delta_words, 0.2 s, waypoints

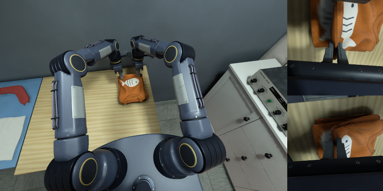R -36 680 559, -3 98 -20, 16 -19 -97, 7. L -148 681 540, 14 98 -18, 16 -20 -97, 9. Base. Camera 789, 0 87 50, 100 0 0

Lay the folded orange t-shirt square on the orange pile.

R left 2 down 12 away 12 tipnear 1 close 1 L left 2 down 11 away 12 tipnear 1 close 1 B500500500
